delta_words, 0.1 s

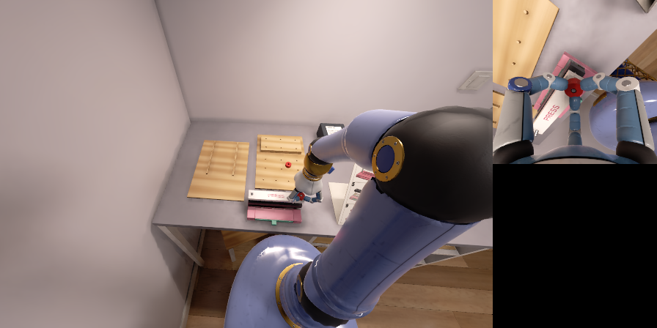R 198 609 325, 0 100 0, -2 0 -100, 21, tips 0 -20 132, 16 8 132, -15 9 132. Base. Head 5 52. Camera 703, 0 78 62, 100 0 0

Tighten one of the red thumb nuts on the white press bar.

R right 0 cw 4 close 15t500508496i489494493m511492491 B500500500 E500499
